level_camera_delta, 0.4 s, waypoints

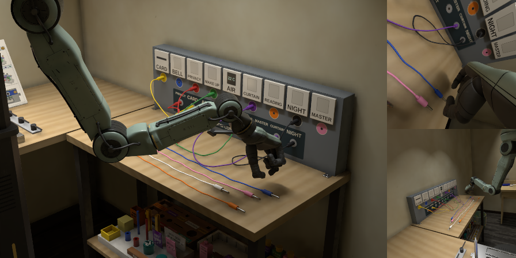R 222 761 1406, 23 89 -39, 72 12 69, 12, tips 22 34 128, 23 78 130, 8 52 89, -14 49 79. Camera 1620, 0 39 92, 100 0 0

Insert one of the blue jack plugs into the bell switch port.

R503551504501498499501t500499500i500500500m500501499r500500499
